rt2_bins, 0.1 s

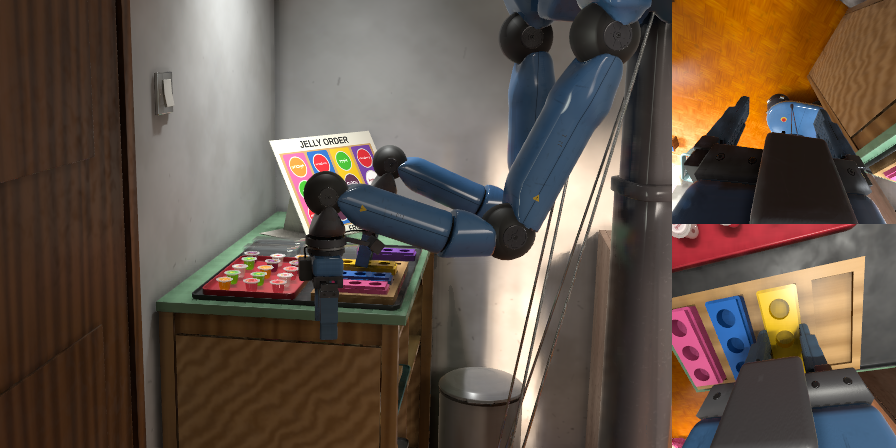R 417 -249 56, 23 -7 -97, -28 -96 0, 43. L 545 224 57, 0 0 -100, 0 -100 0, 94. Base. Camera 680 1712 524, -10 -98 -19, -99 10 1

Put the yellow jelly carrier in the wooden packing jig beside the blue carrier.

0 128 128 126 128 128 128 166 128 128 128 128 128 128 0 128 128 128
